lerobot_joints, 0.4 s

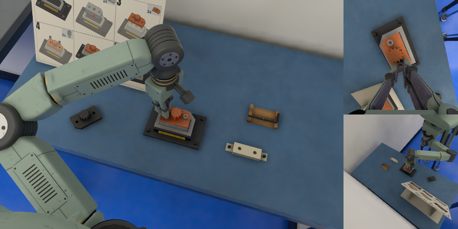R joints -78 107 69 115 65 101 59, 607 111 93, 0 0 -100, -98 21 0, 10. Torso joints 569. Base. Camera 246 -97 796, 44 22 -87, 48 -88 1
{"j1.pos": -78.0, "j2.pos": 107.2, "j3.pos": 68.6, "j4.pos": 115.3, "j5.pos": 65.1, "j6.pos": 101.0, "j7.pos": 59.2, "grip.pos": 9, "t1.pos": 568.6, "forward.pos": 0.0, "left.pos": 0.0, "turn_left.pos": 0.0}

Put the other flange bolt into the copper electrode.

{"j1.pos": -77.9, "j2.pos": 107.3, "j3.pos": 68.6, "j4.pos": 115.3, "j5.pos": 65.1, "j6.pos": 101.0, "j7.pos": 59.2, "grip.pos": 21, "t1.pos": 568.6, "forward.pos": 0.0, "left.pos": 0.0, "turn_left.pos": 0.0}
